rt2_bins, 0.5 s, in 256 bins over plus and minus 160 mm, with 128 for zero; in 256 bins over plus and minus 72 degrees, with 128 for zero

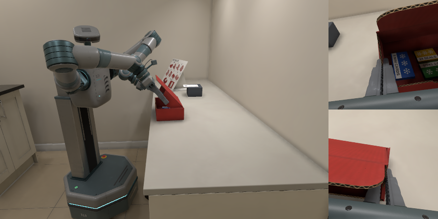R 614 -211 970, 59 18 -79, 31 -95 2, 10. L 540 -13 957, 82 24 -52, 27 -96 -1, 2. Base. Camera 829 -1157 1274, -22 92 -34, 97 22 -2

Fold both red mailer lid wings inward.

0 121 126 137 128 128 128 203 128 128 128 128 128 128 255 128 128 128
